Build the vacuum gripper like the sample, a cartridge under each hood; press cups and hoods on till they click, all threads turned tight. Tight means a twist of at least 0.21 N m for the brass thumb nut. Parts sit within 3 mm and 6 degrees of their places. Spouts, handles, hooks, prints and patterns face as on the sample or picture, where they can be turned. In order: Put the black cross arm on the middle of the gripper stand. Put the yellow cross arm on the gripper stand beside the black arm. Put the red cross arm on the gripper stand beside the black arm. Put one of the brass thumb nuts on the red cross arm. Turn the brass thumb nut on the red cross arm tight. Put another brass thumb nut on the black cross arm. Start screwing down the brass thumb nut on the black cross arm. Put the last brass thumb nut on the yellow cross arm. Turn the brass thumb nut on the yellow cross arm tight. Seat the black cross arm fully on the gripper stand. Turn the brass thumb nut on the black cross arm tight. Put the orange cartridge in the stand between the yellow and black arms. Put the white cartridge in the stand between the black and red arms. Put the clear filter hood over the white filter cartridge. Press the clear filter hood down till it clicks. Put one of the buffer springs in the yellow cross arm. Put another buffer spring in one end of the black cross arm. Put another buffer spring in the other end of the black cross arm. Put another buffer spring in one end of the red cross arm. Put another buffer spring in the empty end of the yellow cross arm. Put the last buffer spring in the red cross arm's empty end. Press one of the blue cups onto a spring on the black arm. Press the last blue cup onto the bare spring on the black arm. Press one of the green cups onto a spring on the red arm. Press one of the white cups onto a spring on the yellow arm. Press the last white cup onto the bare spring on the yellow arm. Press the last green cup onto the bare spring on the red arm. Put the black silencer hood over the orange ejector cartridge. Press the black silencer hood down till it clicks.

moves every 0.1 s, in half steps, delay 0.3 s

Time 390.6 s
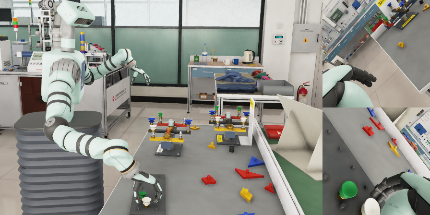C514 R493645506500600500598500522038t513514604i520564605m505564605e412595540 L469593777500600500400500503081t513510603i518411604m503410605e384586791

Rt500504500i500495500m500496500
Ri500495500m500496500
Rt500504500i500495500m500496500
Rt499504500i500495500m500496500
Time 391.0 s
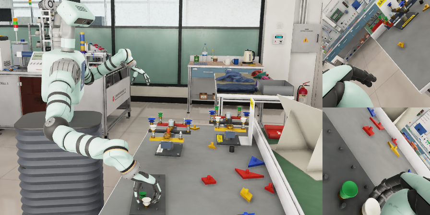C514 R493645506500600500598500522029t513518604i520558605m505559605e412595540 L469593777500600500400500503081t513510603i518411604m503410605e384586791

R498492501i500494500m500496500
R498478501t500499500i500499500m500496500
R499460504m500495500
R506440527m500495500
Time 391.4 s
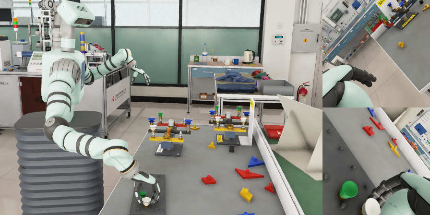C514 R493644506500600500598500522021t513521604i521553606m505555605e412595540 L469593777500600500400500503081t513510603i518411604m503410605e384586791

R514430554499500498500m500495500
R521438577t500505499i499497499m500499499e482494495
R525450589501500498500t500511498i499494498m500498498
R526458593t501517496i498491498m500495497
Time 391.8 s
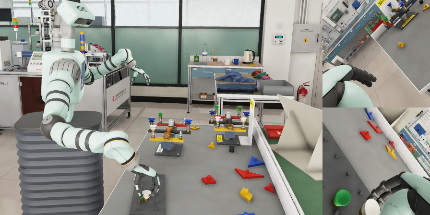C514 R494635510500600500598500522020t513519604i521553606m505550606e407591537 L469593777500600500400500503081t513510603i518411604m503410605e384586791

R527460596501500498500t501516496i499492498m500493497
R527464596i499492498m500492497
R527468596501500498500i499491497
R529468598e531502505
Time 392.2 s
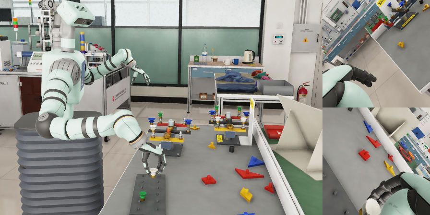C514 R500625529501600499598499521015t513523604i520551605m505550605e407590537 L469593777500600500400500503081t513510603i518411604m503410605e384586791

R529470598503498497500t502514496m499493497
R527472598
R527474598501500498500
R527474598
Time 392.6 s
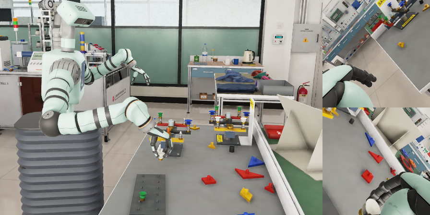C514 R506618551503600499598497521012t513523604i520549605m506548605e413589537 L469593777500600500400500503081t513510603i518411604m503410605e384586791

R527476598501500498500e561508521
R527478598e565514528
R529478598501500498500e569510534
R529480598501500496500e568510540
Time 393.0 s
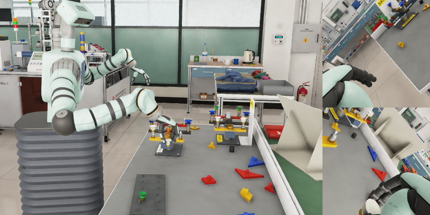C514 R513613573504600499598496521011t513524604i520548605m505548604e425589540 L469593777500600500400500503081t513510603i518411604m503410605e384586791

R527480598e569512548
R526486594
R524490587t502514496i498492497m499493497
R517498564501500498500
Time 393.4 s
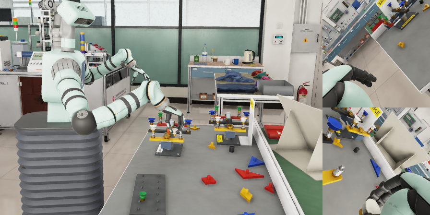C514 R520609595506600499598494521011t513525603i520548605m505548604e441591549 L469593777500600500400500503081t513510603i518411604m503410605e384586791

R510502539
R503500516
R499500502
hold
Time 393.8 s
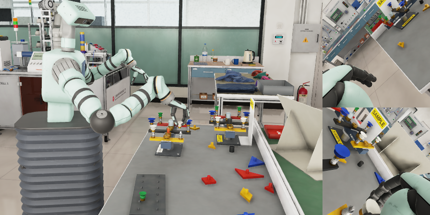C514 R525609611507600499598493521010t513525604i520548605m505547604e450593558 L469593778500600500400500503081t513510603i518411604m503410605e384586791

hold
hold
hold
hold
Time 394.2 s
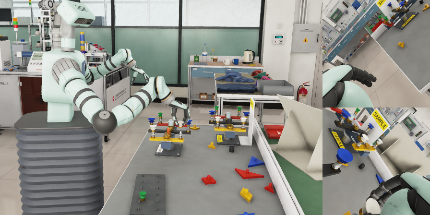C514 R525609613507600500598493521012t513524604i520549605m504547605e451593558 L469593777500600500400500503081t513510603i518411604m503410605e384586791

R497496497
hold
hold
hold
R498500499
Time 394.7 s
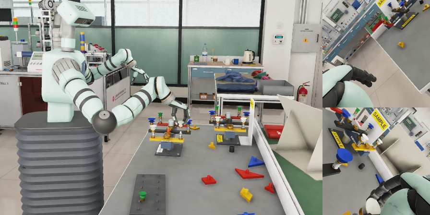C514 R525609612507600500598493521013t513523604i520550605m504548605e450593558 L469593777500600500400500503081t513510603i518411604m503410605e384586791

R498504499498500501500
R499506498
R500506500498500501500
R498506499t500515496m501494497
R498506499498500501500
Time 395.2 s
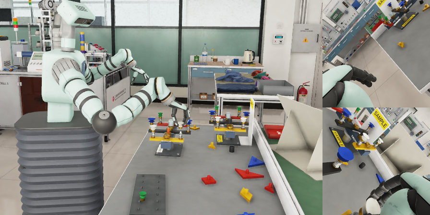C514 R525610612507600499598493521013t513523604i520550605m504548605e450594558 L469593778500600500400500503081t513510603i518411604m503410605e384586791

R498506499
R498506499
R498508499
R499508498
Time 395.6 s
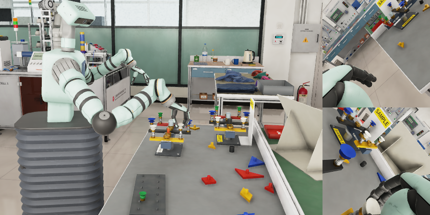C514 R525612612506600498598494521013t513523604i521550605m505548605e450594559 L469593778500600500400500503081t513510603i518411604m503410605e384586791

R499510498
R499498498
Rt503515496
hold
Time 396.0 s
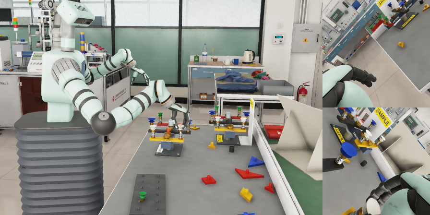C514 R525613612507600498598494521013t512524604i521550605m506549605e450595559 L469593778500600500400500503081t513510603i518411604m503410605e384586791

R498498499
hold
hold
hold
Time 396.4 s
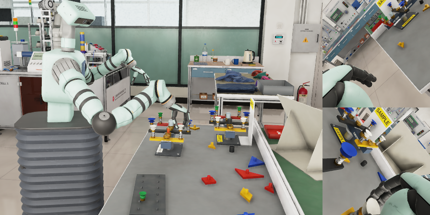C514 R525613612506600498598494521013t513523604i521550605m506549605e450594559 L469593777500600500400500503081t513510603i518411604m503410605e384586791

R498500499
R498504499
R498506499
R498510499
R498512499
R499498498500500500500
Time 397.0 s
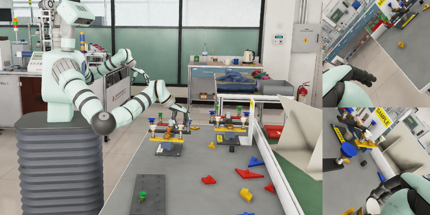C514 R525613612507600498598494521013t513523604i521550605m506549605e450595559 L469593778500600500400500503081t513510603i518411604m503410605e384586791

R499498498501500502500
Rt503515496m499491496
hold
hold
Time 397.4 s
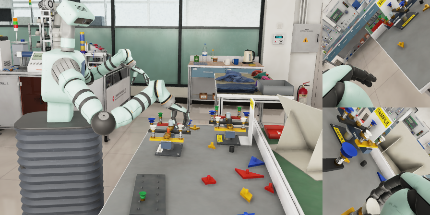C514 R525613612507600498598494521013t513523604i521550605m506549605e450594559 L469593778500600500400500503081t513510603i518411604m503410605e384586791

hold
R498492499
R498484499
R499480498
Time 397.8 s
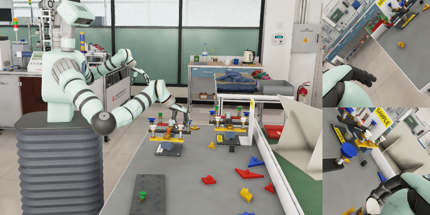C514 R525613612506600498598494521013t513523604i521550605m505549605e450594559 L469593778500600500400500503081t513510603i518411604m503410605e384586791

R498482499
R498488499
hold
hold
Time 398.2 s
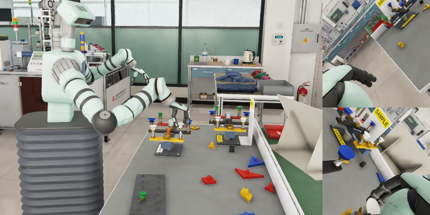C514 R525610612506600498598494521013t513523604i521550605m505548605e451593558 L469593777500600500400500503081t513510603i518411604m503410605e384586791

hold
R498500499498500499500
R500502500495500497500
R500504500493500498500
R498504501493500496500
R498504499494500495500
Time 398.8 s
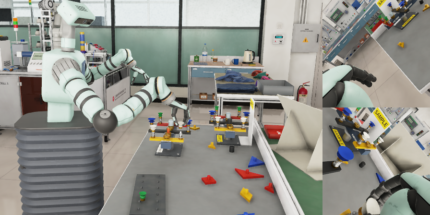C514 R525610612507600496598494521013t513523604i521550605m505548605e451593559 L469593777500600500400500503081t513510603i518411604m503410605e384586791

R498506499498500499500
R498508499
R498508499
R499506498
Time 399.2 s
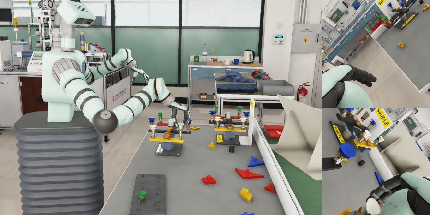C514 R526611612509599492597493521013t513523604i521550605m505548605e451594559 L469593778500600500400500503081t513510603i518411604m503410605e384586791

R499506498
R498506499
R498506499
R498504501
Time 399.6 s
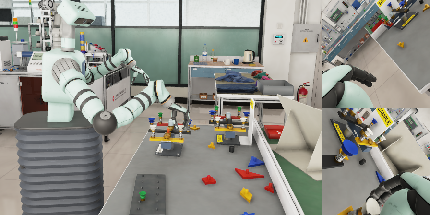C514 R526613612509599492597493521013t513523604i521550605m505548605e450595559 L469593778500600500400500503081t513510603i518411604m503410605e384586791

hold
hold
hold
R499506498t502522493i497486495m499489494
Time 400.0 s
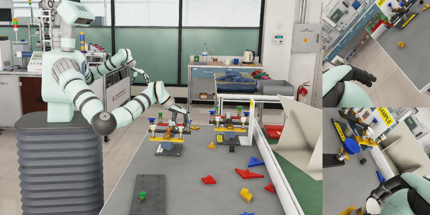C514 R526615612509599492597493521013t514523604i521550605m505548605e450595560 L469593778500600500400500503081t513510603i518411604m503410605e384586791

R499510498t503525491i497485494m499488493
R498514499
R499520498t503525491m500488493
R499524498t503526490i496487495m500488494
R499526498
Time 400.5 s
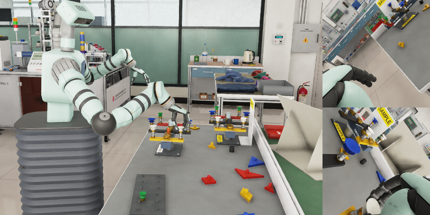C514 R525615612510599492597492521012t513524604i521549605m505548605e450595560 L469593778500600500400500503081t513510603i518411604m503410605e384586791

R499526498
hold
hold
R501512496t502513496i499492498m499493497
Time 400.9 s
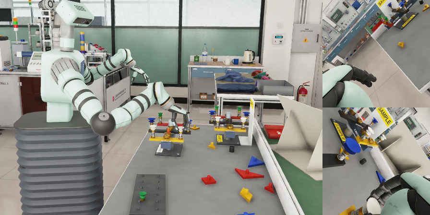C514 R525615613510599492597492521013t512525603i520550605m506549605e450596560 L468593778500600500400500503081t513510603i518411604m503410605e384586791

R501502496t501500500i500499500m500499500
R501500498t500499500i500501500m500501500
R499500496t500499500i499502500m500502500
R497500497t500500499i499503500m500504500
R497496497t500499500i500503500m500504501
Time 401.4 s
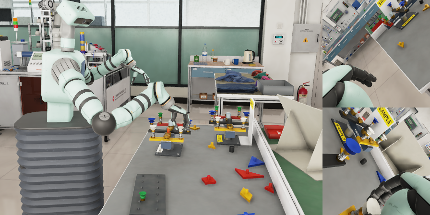C514 R526615613509599492597493522016t512522604i520551605m506549605e450595560 L469593778500600500400500503081t513510603i518411604m503410605e384586791

R499480498t500492500i500511499m500514500
R498462492500498500500t500484501i500518499m500518500
R485458463501494502500t501479500i500523499m500518500
R470468430501488504500t501486500i500514500
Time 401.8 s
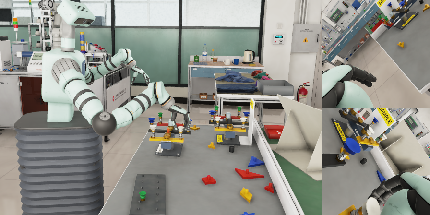C514 R526614612509599492597493521020t512521603i520554605m506552605e450595559 L469593778500600500400500503081t513510603i518411604m503410605e384586791

R462488409501486504500t500497500i500504500
R460506401501486504500t500504500i500497500e424486441
R462518401501484504500e420494451
R465522404501484504500e423492458
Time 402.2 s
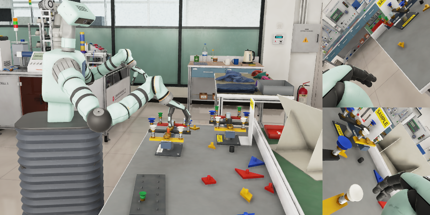C514 R521608599508599493596495529060t513501604i520575605m506572605e443588548 L469593778500600500400500503081t513510603i518411604m503410605e384586791

R465526406501486504500e428492467
R464526407501486504500e432496475
R461528405499486504500e438500483
R463528405499486502500
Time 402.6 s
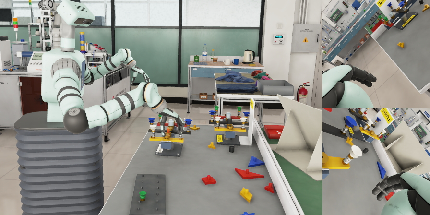C514 R513613578506600495592496540054t513506604i520572605m506572605e425587539 L469593777500600500400500503081t513510603i518411604m503410605e384586791

R464528407501486502500
R464532407501486504500
R464532408501484504500
R464532408499484504500e484510503
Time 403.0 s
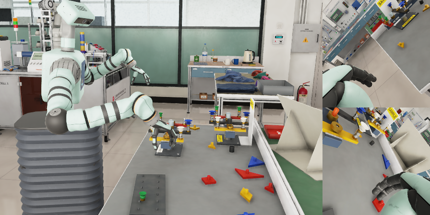C514 R504619557504600497587498550054t513506604i520572605m506572605e412587536 L469593777500600500400500503081t513510603i518411604m503410605e384586791

R464532408499486504500
R464532408501486502500
R463532411501486502500
R467530418499486504500
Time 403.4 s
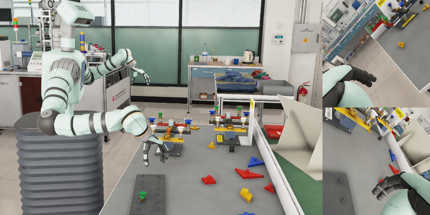C514 R497627536502600499581499559054t513506604i520572605m506572605e408588536 L469593777500600500400500503081t513510603i518411604m503410605e384586791

R476522440499490502500
R485514463499494502500
R492504481
hold
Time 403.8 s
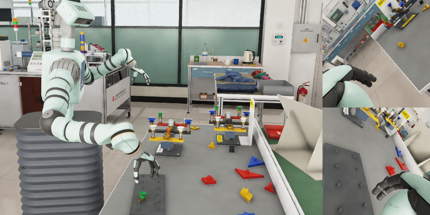C514 R490634519501600501575499567054t513506604i520572605m506572605e411588536 L469593777500600500400500503081t513510603i518411604m503410605e384586791

hold
hold
hold
hold
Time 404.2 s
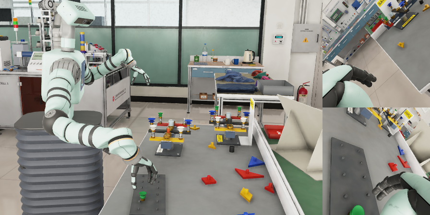C514 R489635517500600500574500567054t513506604i520572605m506572605e412588536 L469593777500600500400500503081t513510603i518411604m503410605e384586791

R499496502
hold
hold
hold
R499510502t500503500i500496500m500497499
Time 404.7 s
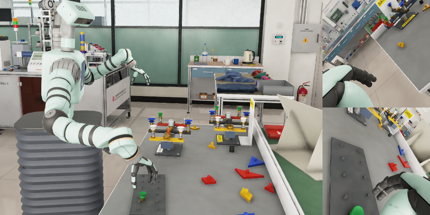C514 R489635517500600500574500567054t513506604i520572605m506572605e412588536 L469593777500600500400500503081t513510603i518411604m503410605e384586791

R497524503t500506500i500494500m500495499
R497530503m500495500
R498530501t500505500i500495500m500495500
R498526501t500504500i500495500m500496500
R498520501t500504500m500495500
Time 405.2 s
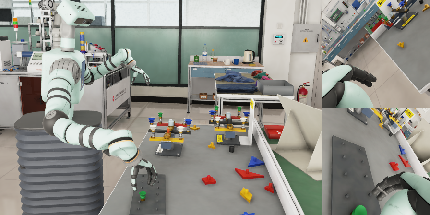C514 R489638517500600500574500567047t513509604i520568605m506569605e413590538 L469593777500600500400500503081t513510603i518411604m503410605e384586791

R498510501t500504500i500496500m500495500
Rt500504500i500496500
Rt500504500i500496500m500496500
Rt500504500i500496500m500496500
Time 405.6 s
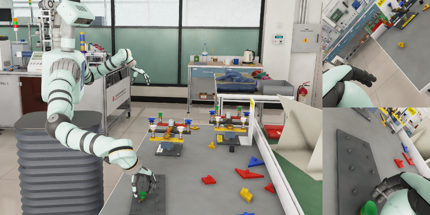C514 R489644517500600500574500567037t513514604i520563605m506564605e414592539 L469593777500600500400500503081t513510603i518411604m503410605e384586791

Rt500504500i500496500m500496500
Rt500504500m500496500
Rt500504500i500497500m500496500
Rt500504500i500497500m500496500
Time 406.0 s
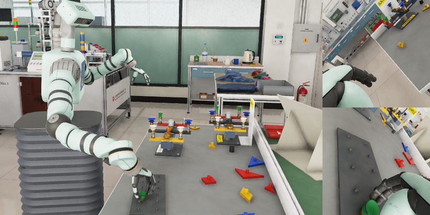C514 R489645517500600500574500567029t513518604i520559605m506559605e414592539 L469593777500600500400500503081t513510603i518411604m503410605e384586791

Rt500504500i500497500m500496500
R498494501t500504500i500497500m500496500
R498480501t500504500i500496500m500496500
R499462504500498500500t499504500m500495500
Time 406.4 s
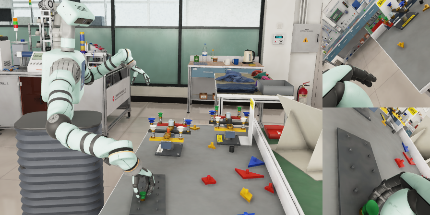C514 R489645517500600500574500567019t513522604i520555605m506554605e414592539 L469593777500600500400500503081t513510603i518411604m503410605e384586791

R503444524500490500500t499499500i500496500m500499500
R506434546500482500500t500506499i500499500m500498499
R511444570502480499500t501512496i499497498m499496497
R514464588502478499500t502518494i499495498m499493497
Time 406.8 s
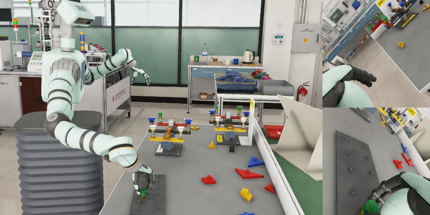C514 R489641517500600500573500568014t513525605i520552605m506551605e413590538 L469593777500600500400500503081t513510603i518411604m503410605e384586791

R516478595502476499500i499494498
R517486599502476501500i499492498m500492497
R515492600502476501500t501513496
R515494600504476499500
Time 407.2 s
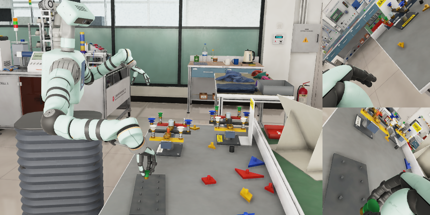C514 R492629534500600500561500579010t513528604i520552605m505550605e412587536 L469593777500600500400500503081t513510603i518411604m503410605e384586791

R516498595504478499500e530520518
R516500587502480499500e533522519
R511500566502484499500
R506500540502490499500
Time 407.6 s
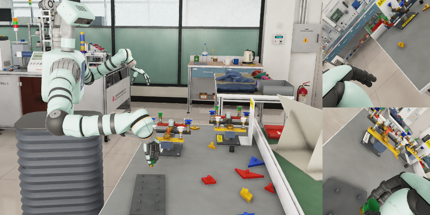C514 R496628556499600501546500589010t513528604i520551605m505550605e417590538 L469593777500600500400500503081t513510603i518411604m503410605e384586791

R501498518502494499500
hold
R498498501
hold
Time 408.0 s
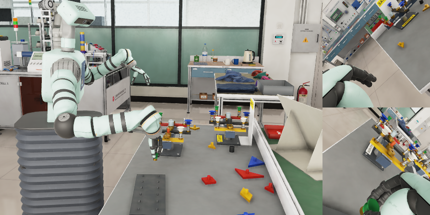C514 R499629568499600501536499593010t513528604i520551605m505550605e421592540 L469593777500600500400500503081t513510603i518411604m503410605e384586791

B500499501
B504492510
B510479526
B517466542
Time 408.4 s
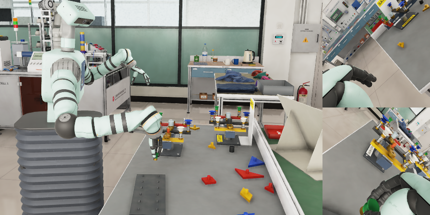C514 R499629569499600502536499593010t513528604i520551605m505550605e422592540 L469593777500600500400500503081t513510603i518411604m503410605e384586791

B522457553
B524453557
B523455555
B518463545
